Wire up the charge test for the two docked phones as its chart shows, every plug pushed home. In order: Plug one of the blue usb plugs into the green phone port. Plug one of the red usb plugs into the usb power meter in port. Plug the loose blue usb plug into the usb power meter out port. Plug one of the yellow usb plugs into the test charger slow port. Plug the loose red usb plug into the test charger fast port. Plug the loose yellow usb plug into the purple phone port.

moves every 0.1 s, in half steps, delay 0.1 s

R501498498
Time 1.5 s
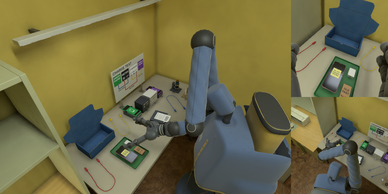C537 R473689418412540526525491596152t500408677i515590678m485590678e569579468

R501496498
R503490499e498494499
R503484497e498486499
R501478496e496478499
R501472498e496472499
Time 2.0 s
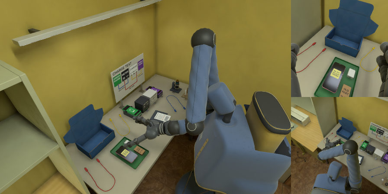C537 R473686418412540526525491596152t500408677i515590678m485590678e569576468

R501464498e496466499
R503458497e497462501
R503452497e501460504
R501448498e502458507
R501450498e500458506
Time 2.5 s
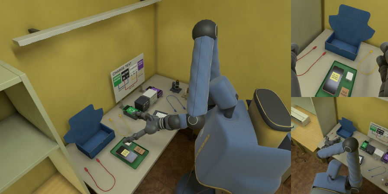C537 R473674418412540526525491596152t500408677i515590678m485590678e570565469

R503456499e497460501
R503460497e496460499
R501456496e498460499
R501454496e499460502
R503458499e498462499
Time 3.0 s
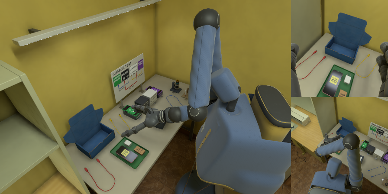C537 R473662418412540526525491596152t500408677i515590678m485590678e570554469

R503460499e496462499
R501460496e496460499
R501460496e496462499
R501456496e497460501
R503458499e498460499
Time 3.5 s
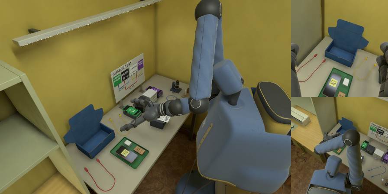C537 R473651418412540526525491596152t500408677i515590678m485590678e570542469

R503456499e498458499
R501458496e496460499
R501458496e496460499
R501456496e497460501
R503456497e497460501
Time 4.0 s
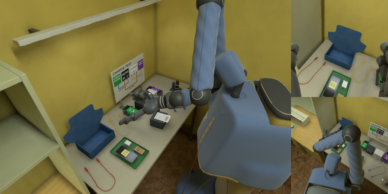C537 R473639418412540526525491596152t500408677i515590678m485590678e570531469

R503460499e496460499
R501458498e496460499
R501454496e497460501
R503458497e497460501
R503458497e498460499
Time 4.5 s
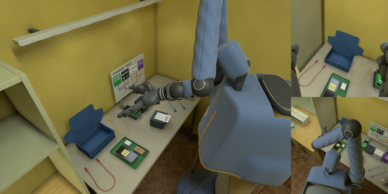C537 R473628418412540526525491596152t500408677i515590678m485590678e570519469

R501458496e498460499
R501456496e497460501
R503458497e496462501
R503458499e497460501
R501456498e498460499
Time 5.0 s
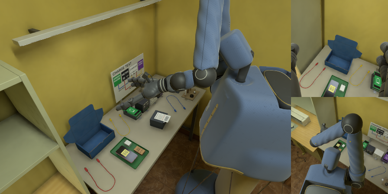C537 R473617418412540526525491596152t500408677i515590678m485590678e570508469

R501458496e496460499
R503458497e496460499
R503458497e496460501
R501458496e497460501
R501460496e496462499
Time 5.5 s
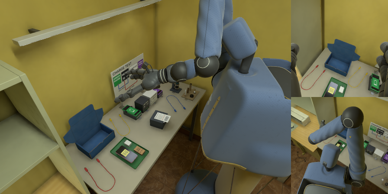C537 R473605418412540526525491596152t500408677i515590678m485590678e570497469

R503464497e493462495
R503472497e492466493
R501480496e495478496
R501488496e496490499
hold
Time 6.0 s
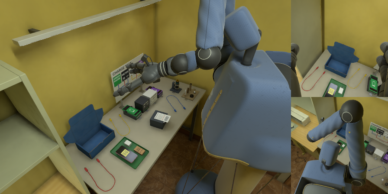C537 R473599418412540526525491596152t500408677i515590678m485590678e569489468

hold
hold
B498503500
B493509500
B487518500
B481527500
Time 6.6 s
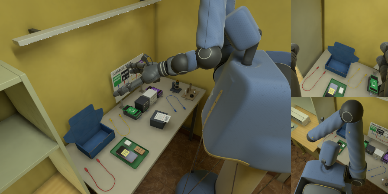C537 R474599416412540526525491596152t500408677i515590678m485590678e571489463

B475536500
B470542500
B466547500
B464550500
B463553500
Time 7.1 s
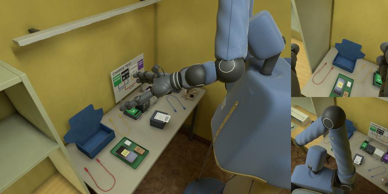C537 R486599389412540526525491596152t500408677i515590678m485590678e583489436

B463553500
B463551500
B466548500
B470543500
B474537500
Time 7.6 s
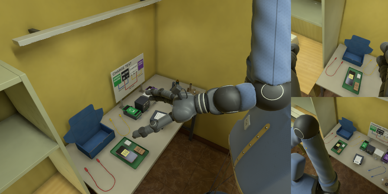C537 R499599358412540526525491596152t500408677i515590678m485590678e596489406

B480528500
B486519500
B493510500
hold
hold
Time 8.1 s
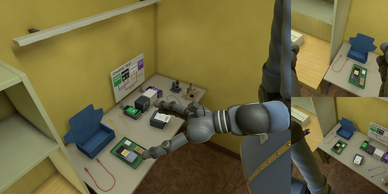C537 R505599345412540527525491596152t500408677i515590678m485590678e600489396

hold
hold
hold
hold
hold
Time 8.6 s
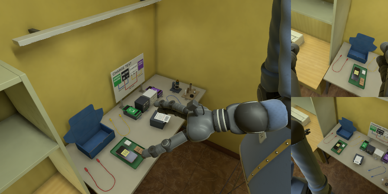C537 R505599346412540526525491596152t500408677i515590678m485590678e601489396

hold
hold
hold
hold
hold
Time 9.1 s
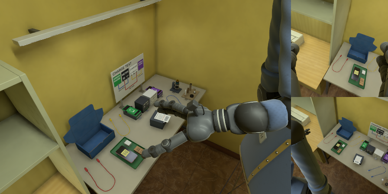C537 R505599346412540526525491596152t500408677i515590678m485590678e601489396

hold
hold
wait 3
R505502508491502497500t500504500i500496500m500496500
R506506524481506493500t500512500i500488500m500488500
R507514550468512488500
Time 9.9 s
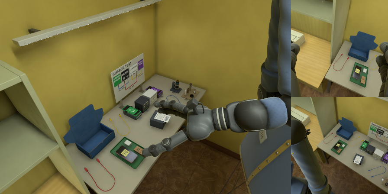C537 R505600349414544525527497596149t500413677i515585679m485585679e599489403

R507522569456516486500t500510499i500490499m500490499
R508526582450522484500t500508499i500490499m500490499e475518657
R511530587449526483500t500507500i500489500m500489500e498520651
R513530588449532483500t500506500i500488500m500488500e507526650
R513532586451534482500t500506500i500488500m500488500e499540649
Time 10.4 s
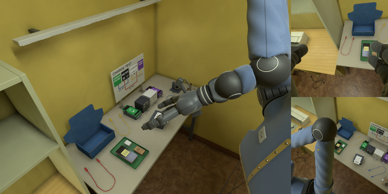C537 R507609372426565518549534580117t500427677i515567678m485567678e596493442

R511534587453536483500t500507500i500488500m500488500e494550649
R511536591455540484500t500508500i500488500m500488500e499556642
R511538591459542485500t500509500i500488500m500488500e506558630
R513538592462544486500t500509500i500488496m500488496e513562622
R516538589464546487500t500509500i500488491m500488491e517562611
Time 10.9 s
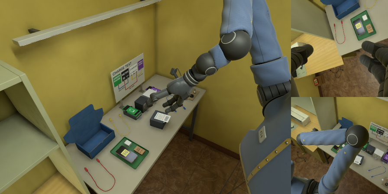C537 R510620398443581511579551536087t500439677i515549677m485549677e597508480

R516538589468548488500t500509500i500487485m500487485e522562604
R518540592470550489500t500509500i500488486m500488486e523562596
R518542592471552492500t500511494i500489491m500489491e526564591
R519544592475552493500t500512489i500491496m500491496e529564585
R521546593477552494500t500512485i500497499m500497499e531566579
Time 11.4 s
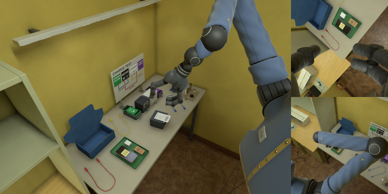C537 R515633424455589509587545480052t500456671i515530660m485530660e604525505

R521546589479552494500t500513487i500497500m500497500e535566574
R523546589479554494500t500510492e536568571
R525548590481556495500t500508497e539568568
R525550590482556498500t500499503i500498499m500498499e541570564
R525552588484554498500t500502501i500492497m500492497e542574560
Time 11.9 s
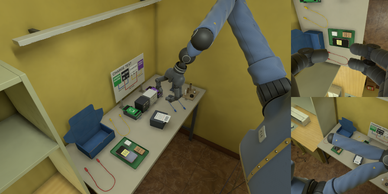C537 R521647450465593510565532431035t500470659i515527660m485527660e615543524

R526550586485554499500t500499499i500499500m500499500e543574556
R527552584487554500500t500503498i500502501m500502501e544578554
R529554585487554500500t500502499e550578550
R530556586487554500500e554584550
R530556586487554500500e556588546
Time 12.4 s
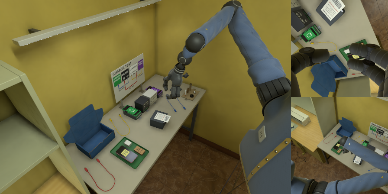C537 R529663475471595512521518404033t500471659i515526660m485526660e628564539

R530560586487554500500e557592542
R530560586489554500500e556592538
R531562584489552500500e557592531
R530562581489552500500
R530564581490552498500
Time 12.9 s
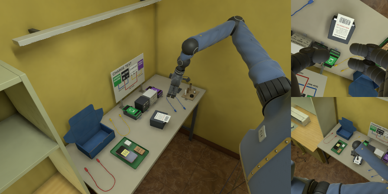C537 R537681499478597512470505405033t500471659i515527660m485527660e644589548

R529566579488550498500
R531572579489552496500
R529574577491550495500e542564507
R528578574491548495500e535554502
R527582572490546492500e528556504
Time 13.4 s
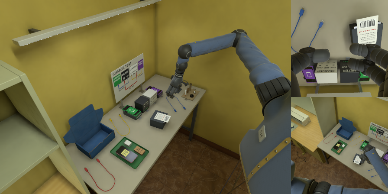C537 R545702521487599508429496429033t500471659i515527660m485527660e655609551

R526588569490542492500e519546501
R523596564493540491500e509532503
R521602554495536492500e495520502
R520614550495532492500e482510502
R515610535496522494500e478502503
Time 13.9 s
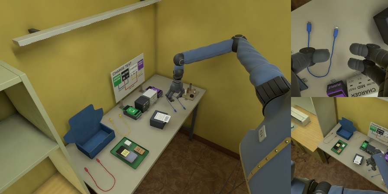C537 R551731538499600501409499459033t500472659i515527660m485527660e655616551

R508592520499512497500
R505570510500506500500
R501544503e487512502
R499520497501500503500e497514501
hold
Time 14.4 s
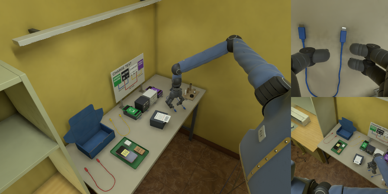C537 R553749541501600500406500465033t500472659i515527660m485527660e649617552

hold
hold
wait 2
R501496496
R502494494
hold
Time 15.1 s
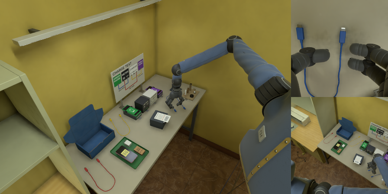C537 R552749541500600500406500465033t500472659i515527660m485527660e650617552

R503494497
hold
hold
R497510497500502500500t500506500i500495500m500495500
R495522496500504500500e482504502
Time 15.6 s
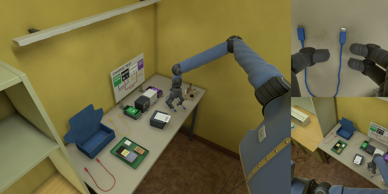C537 R552749540500600500406500466031t500473659i515526660m485526660e649617552

R493530495500504500500t500502500i500498500m500498500e482510502
R495532496t500504498i500497498m500497498e482514502
R499524497t500501500i500498500m500498500e487514502
R501514496t500502499i500496499m500496499e497508501
R501506498t500506497i500493498m500493498e497506501
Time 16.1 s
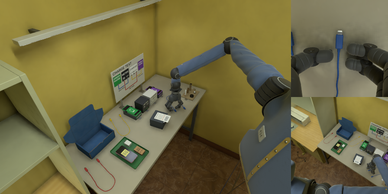C537 R551757540500600500405500468021t500478658i515521660m485521660e645619552

Rt500501500i500499500m500499500
R503496499t500498501i500502501m500502501
hold
Rt500498501
hold
hold
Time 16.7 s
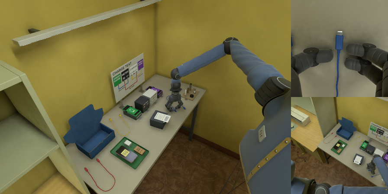C537 R551758540500600500405500468020t500478658i515520660m485520660e645620552

R501500496
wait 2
R503496499
Rt500505501i500497501m500496501
R501496498t500506500i500495500
Rm500495500
Rt500504500i500495500m500495500
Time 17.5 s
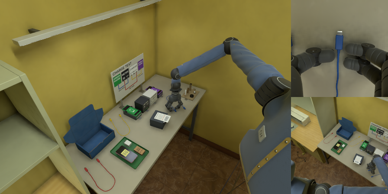C537 R551757540500600500405500468012t500483659i515517660m485517660e645620552

Rt500503500i500495500m500495500
Rt500503500i500495500m500495500
Rt500503500i500495500m500495500
Rt500504500i500498500m500495500
Rt500500499m500499499
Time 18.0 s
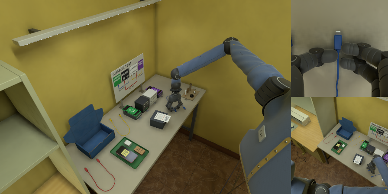C537 R551757540500600500405500468002t500486659i515512661m485510660e645620552

Rt500502498i500497498m500498498
R501496496t500503498i500496498m500498499
R501490496
R501482498
R503474499
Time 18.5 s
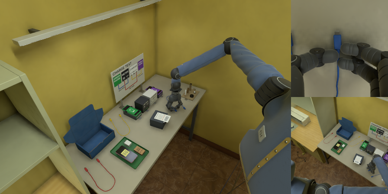C537 R551756540500600500405500468000t500487658i515511660m485507659e646620552

R501468496
R501470496i500496499
R499478497
R501488498500502500500
hold
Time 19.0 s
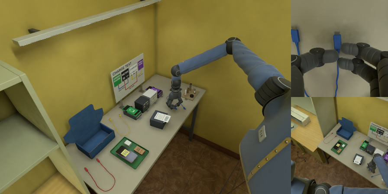C537 R551750540500600500405500468000t500487659i515511660m485507659e649620552

R503496499
hold
Re500516500
Re500516500
hold
hold
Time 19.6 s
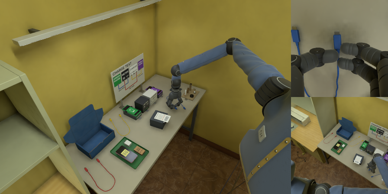C537 R551750540500600500405500468000t500487659i515511660m485507659e650622552

R497478497504494501500
R492460493505488504500
R481450489510472508500
R471450487517456511500
R462456486521446512500
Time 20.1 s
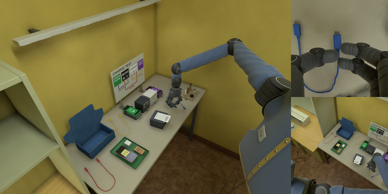C537 R548742539495600505411498454000t500487659i515511660m485507659e652621552

R457464484524440511500
R457472484525438507500
R455476484526436505500
R453478483525436501500
R456480482526436499500e474490501
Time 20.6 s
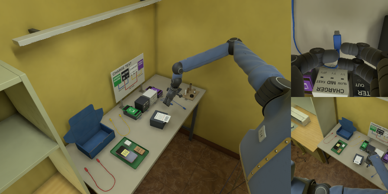C537 R535734536480596521453509412000t500487659i515511660m485507659e648620552

R453484483525436496500e473486499
R453484483525436494500e468488501
R456486482525438490500
R454488479526436488500
R454490481524436487500
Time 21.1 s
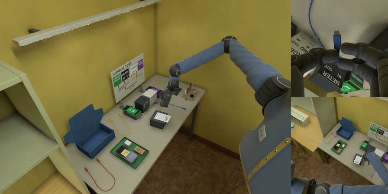C537 R521731532471592528512532406000t500487659i515511660m485507659e637617552

R454490481522436487500
R454492481521436484500e453482495
R454494479521436482500e447478493
R455494477520436482500e453488494
R458496476518436481500e457508495
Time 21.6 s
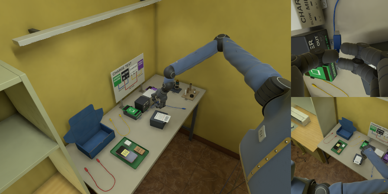C537 R508730527468591528568542440000t500487659i515511660m485507659e624612550

R458498476516436480500e458506493
R460502475514436480500e452500491
R458502474512436479500e445496488
R459506472508434477500e445488486
R463512474506434479500
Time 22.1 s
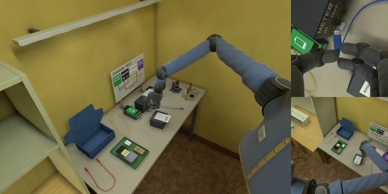C537 R496731520472594521595530497000t500487659i515511660m485507659e609611547

R465514472503434480500
R470522472499436480500
R472528471496436482500
R480532473493442485500e451500482
R490534475491452488500
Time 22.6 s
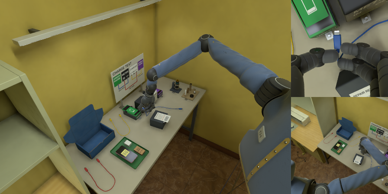C537 R487738513482598505583512555000t500487659i515511660m485507659e594610542

R497530478493464495500
R504528484494474498500
R501522492494484498500
R498516495496490499500
R497506497497496501500
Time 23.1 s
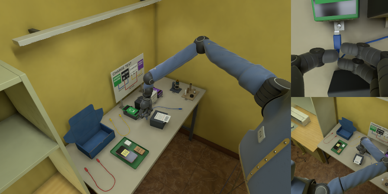C537 R486747509487599495566512575000t500487659i515511660m485507659e590612541

R501500498
R503496499500500500500
hold
hold
R499496502498500499500
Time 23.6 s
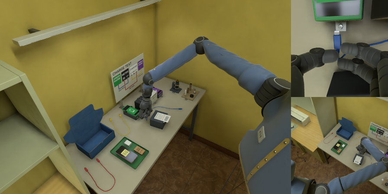C537 R486747509487599494565513575000t500487659i515511660m485507659e590613541

R496496505496500499500
R493496506496500499500
R492496505496500499500
R493496506496500499500
R497496503494500500500
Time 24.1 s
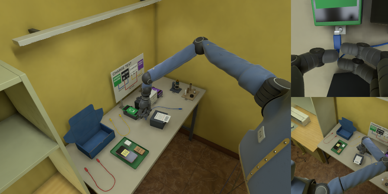C537 R484747510488599491565515575000t500487659i515511660m485507659e589613540

R497496503493500502500
R497494503490500503500
R497494503488500504500
R494496504487500506500
R493496506486500510500
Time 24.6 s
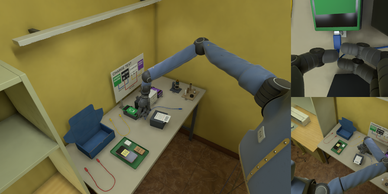C537 R483747511486597482564523573000t500487659i515511660m485507659e593615542

R493494508483500511500
R494494511483500513500
R491494512485500512500
R489494513488502510500
R486494514490502509500t500504498m500499500
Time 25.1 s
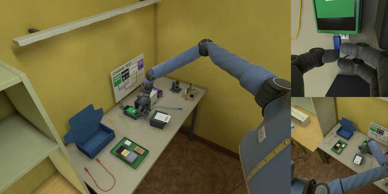C537 R482747512478592468561539569000t500486659i515510661m485507659e601619545

R489496513493502506500
hold
hold
R493494506500502500500t500504498m500501500
R497496501500500500500t500499498i500503499m500506500
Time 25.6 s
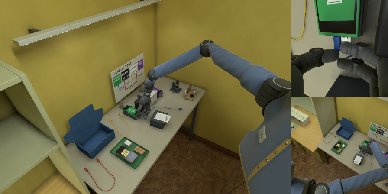C537 R481747513475590464559544568000t500486660i515510661m485506659e602620545

R501496498t500493499i500509499m500512501
R504496495t500491500i500511500m500513501
R503492492503502497500t500492500
R503490492508500495500t500495500e477484494
R503488492511500493500t500499500e475484493
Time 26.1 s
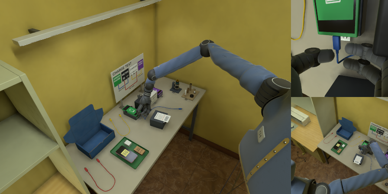C537 R481747512476591466560542568020t500478659i515520660m485520660e601619545

R503484492511500493500t500498500i500502500m500503500e476486491
R501470492508500496500t500495500i500506500m500506500
R497450486508502501500
R483436464516504508500
R470432438523506513500
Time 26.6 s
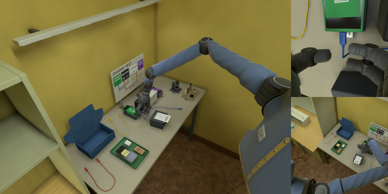C537 R481739510477594475562534571031t500473658i515526661m485526660e600613545

R454440417528508517500
R444458403531508520500e437478475
R440474397527506519500e417482465
R438482396522506516500e407488457
R436488396516506514500e398492448
